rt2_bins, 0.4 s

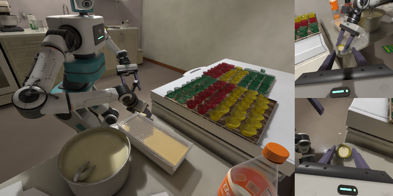R 419 -238 23, 34 54 -77, 85 -53 0, 68. L 351 -149 122, 34 -77 -55, -91 -41 0, 68. Camera 425 -901 522, 1 86 -52, 100 1 5

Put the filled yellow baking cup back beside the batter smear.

0 128 128 128 128 128 128 133 128 128 128 128 128 128 119
